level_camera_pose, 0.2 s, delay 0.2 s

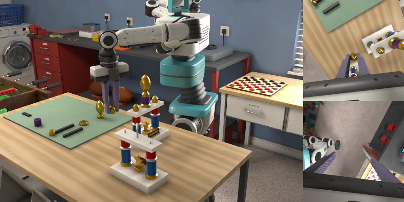R 275 413 2230, 0 100 0, 40 0 92, 128. L -152 464 1149, 0 100 1, 85 -1 52, 24. Base. Camera 1506, 0 35 94, 100 1 0
R569603808500600500540500592128 L462616537500600501585499552024 B500500500

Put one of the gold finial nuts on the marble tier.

L472612514501600500573499568000
